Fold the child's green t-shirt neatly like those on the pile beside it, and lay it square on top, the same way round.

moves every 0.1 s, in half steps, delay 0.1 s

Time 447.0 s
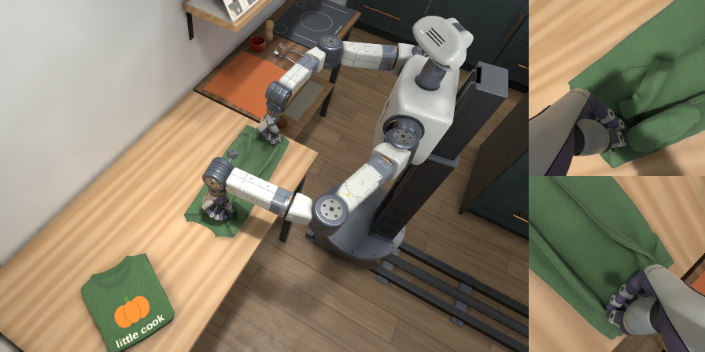C556 R532770478554583486420556521000t515542625i522553626m504552625r487547622l472549610e577718546 L490767399552583480577444470000t514459626i522447627m502450626r488453621l472451610e559719371

R494506503499502496500 L490514504
R496506503499500496500 L492512503500500498500
R496506501 L496512501500500498500
R498506500500500498500 L496510501
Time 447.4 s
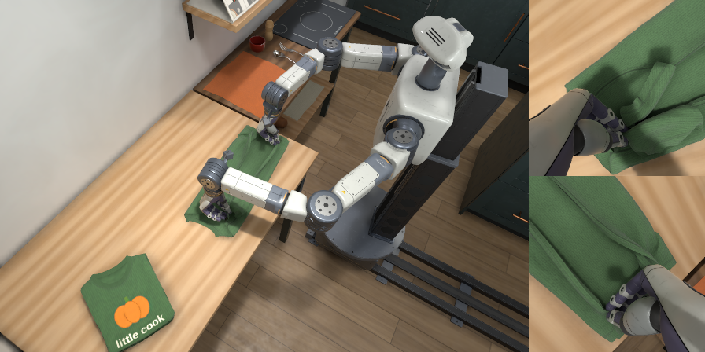C556 R531772478557581485422559521000t515542625i522553626m504552625r487547622l472549610e577719544 L488770400555581479576441471000t514459626i522447627m502450626r488453621l472451610e556720375

L498506500
hold
hold
hold
R496500503 L498498502
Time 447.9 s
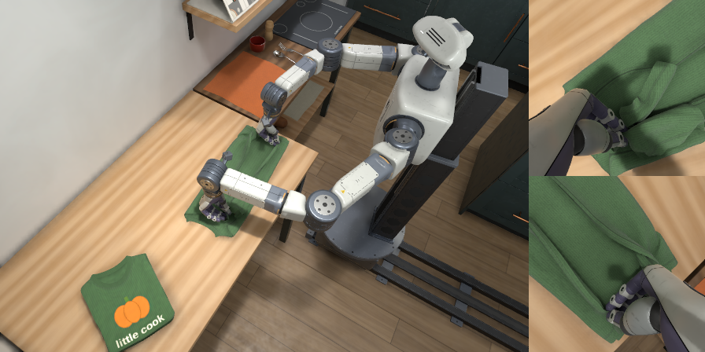C556 R531772478557581485422559522000t515542625i522553626m504552625r487547622l472549610e577719544 L488771400555581479576441471000t514459626i522447627m502450626r488453621l472451610e556720375

R492498503 L494496503500500498500
R488496504 L492496503
R487496506 L492496503
R485498507 L492498503
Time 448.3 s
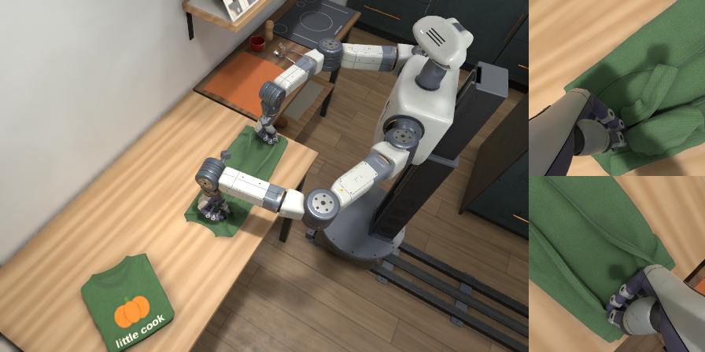C556 R529772479557581485422559522000t515542625i522553626m504552625r487547622l472549610e577719543 L487770401555581479575441471000t514459626i522447627m502450626r488453621l472451610e554720377

R487500506 L490500504
R487502506 L490502504
R487506506 L490504504
R487506506 L492504503
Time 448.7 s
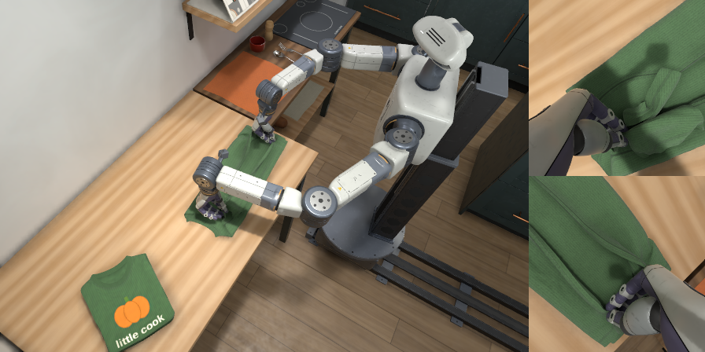C556 R526772480557581485422559522000t515542625i522553626m504552625r487547622l472549610e577719542 L485770401556580479575441471000t514459626i522447627m502450626r488453621l472451610e553720378

R490506504 L494504503
hold
R498502500
hold
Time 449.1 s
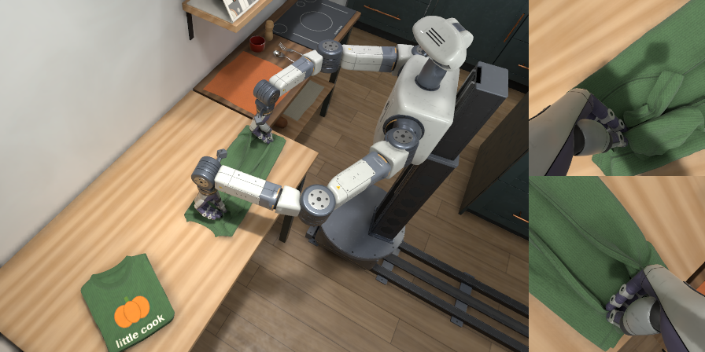C556 R525773481557581485422559522000t515542625i522553626m504552625r487547622l472549610e577719541 L484771402555581479575441471000t514459626i522447627m502450626r488453621l472451610e552720379

R500500500
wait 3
R500498500t503525488i498484493m500494497r500502500l500503500 Lt504469487i497518493m503507496r499497501l499498500
Rt502507495i499498498m500505499r500507500l499508501 L500498500t502489495i499503498m501496499r500493500l498490501
R500496500t500487500i500512499m500510500r499518501l499519501 Lt500511499i499489499m501488499r499482501l499480500
Rt501481501i500515500m501515501r500522502l500520500 L500496500t499517498i497484499m501485499r500480500l501481500
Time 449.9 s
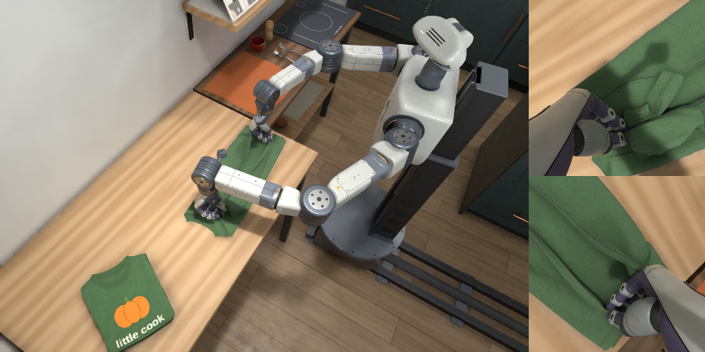C556 R525772481557581485422559522000t514541623i521556626m504556625r487555622l471558611e577719541 L484771402555581479575441471000t515459625i523444626m503445626r487445622l471441610e552720379

R500496500t501479501i500516499m501515500r500515500l501513499 Lt500520499i498484499m501487499r500486500
Rt500490500i500508499m500509500l502505499 L500496500t500511499i499490499m501490500r501493499l501494499
R500496500t500498500l501503499 Li499497500m500495500
L498496500t500499500i500501500
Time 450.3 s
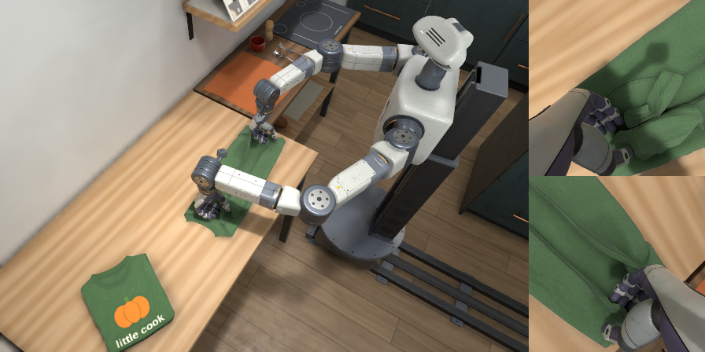C556 R525772481557581485422559522032t515523624i521571625m504570625r487570622l473571610e577718541 L484770402555581479575441471033t515477624i521429625m504430625r488430621l472428609e552720379

R500496500i500499500
Ri500499501 L500498500
L500498500
hold
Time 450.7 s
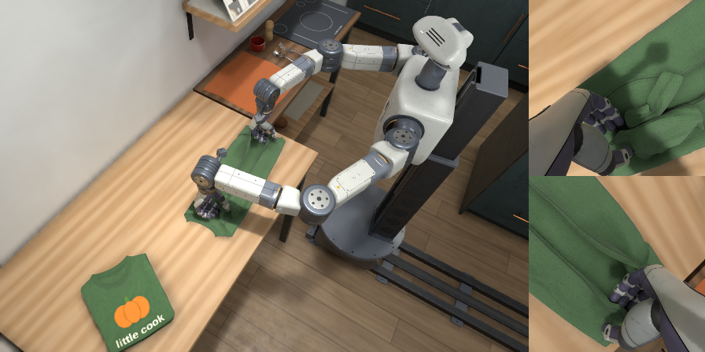C556 R525771481557581485422559522031t515524625i521570625m504570625r487570622l472573609e577718541 L484770402555580479575441471031t515476624i521430625m504430625r488430621l472428609e552720380

hold
hold
R500490500501498504500 L498490502501500504500
R498478502499494508500 L498478502503500508500
R498468502500492510500 L496468503504500512500e511484484
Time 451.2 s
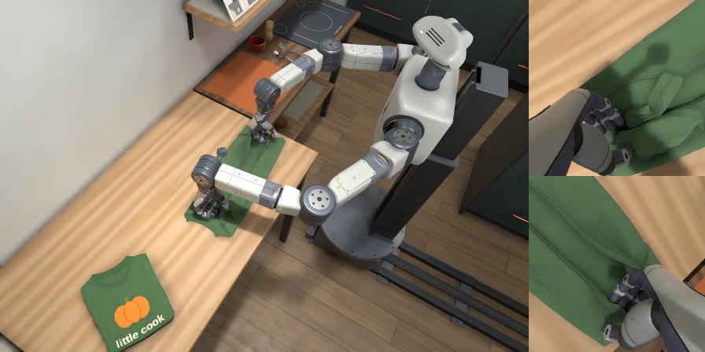C556 R524769481555582486420557520031t515524625i521570626m504570625r487570622l472573609e577717542 L483768402553582480577443471031t515476624i521430625m504430625r488430621l472428609e553719379

R498466502500492512500 L496464501504500513500
R498462500500490514500 L496460501504500513500
R496460501501488516500 L498458500506500513500
R494458501501488518500 L500454500507498515500
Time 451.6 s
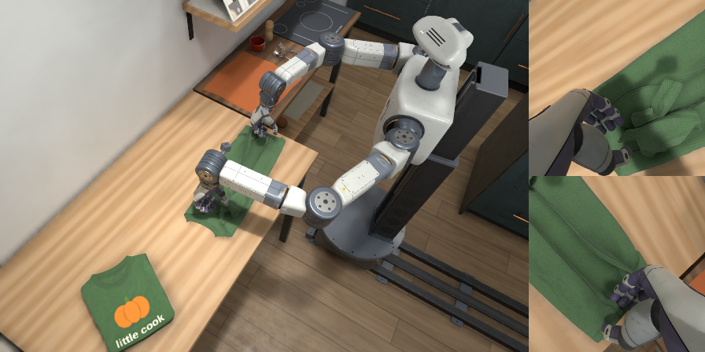C556 R524762482548587490414549514031t515524625i521570626m504570625r487570622l472573609e577712546 L482760403545587483582451469031t515476624i521430625m504430625r488430621l472428609e556716375

R492454501499488518500 L504452499507498517500
R488452502499488518500e505462515 L507450495505498519500
R486452502501486520500e506452513 L511450492505500519500
R484454501501486520500 L514450489507500519500
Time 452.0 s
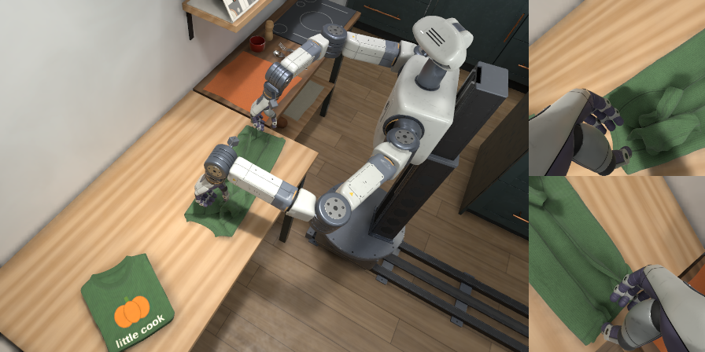C556 R521754482537592493408538508031t515524625i521570626m504570625r487570622l472573609e578707548 L483751402535593486587462468031t515476624i521430625m504430625r488430621l472428609e560715371

R480454501499486520500 L516448487507500519500
R478454504499486520500 L520450487507498517500
R476454504501486520500 L524452486507498517500
R476458500501486518500 L526454484507500517500
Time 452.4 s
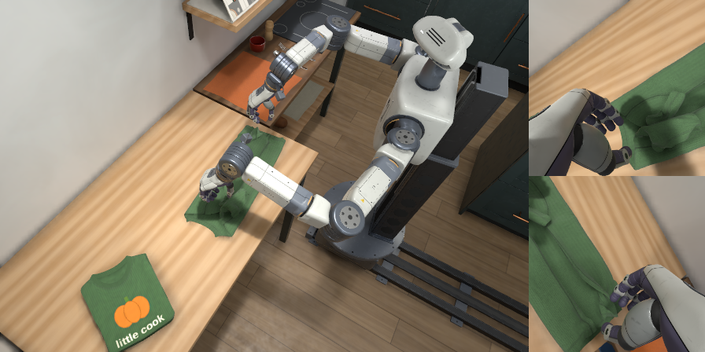C556 R516743483522597498403522497031t515524625i521570626m504570625r487570622l472573609e580699551 L487740400521597492592478467031t515476624i521430625m504430625r488430621l472428609e569713362

R476460500499488518500 L525456482507500517500
R478464500499488518500 L525460482507500517500
R478466504501488518500 L526462484507500515500
R478468502501490516500e507476505 L524464486504498513500
